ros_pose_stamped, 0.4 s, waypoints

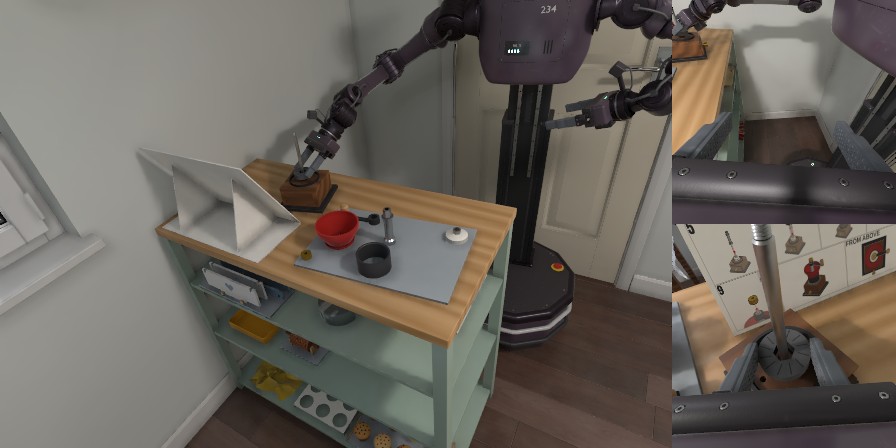R 515 -571 985, 72 -40 -57, -49 -87 0, 55. L 289 103 1088, -31 -88 -36, -95 33 0, 110. Base. Camera 1443 98 1574, -69 -44 -58, -44 89 -15
right_pose: {position: {x: 0.5147, y: -0.5707, z: 0.9848}, orientation: {x: 0.857, y: -0.224, z: 0.448, w: 0.116}}
right_gripper: {position: 0.0547}
left_pose: {position: {x: 0.2891, y: 0.1029, z: 1.0881}, orientation: {x: 0.478, y: -0.670, z: 0.329, w: 0.462}}
left_gripper: {position: 0.1100}
base: {forward: 0.0000, left: 0.0000, turn_left: 0.000}

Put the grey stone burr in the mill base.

right_pose: {position: {x: 0.5147, y: -0.5698, z: 0.9723}, orientation: {x: 0.858, y: -0.224, z: 0.448, w: 0.116}}
right_gripper: {position: 0.0447}
left_pose: {position: {x: 0.2890, y: 0.1030, z: 1.0880}, orientation: {x: 0.478, y: -0.670, z: 0.329, w: 0.463}}
base: {forward: 0.0000, left: 0.0002, turn_left: 0.000}
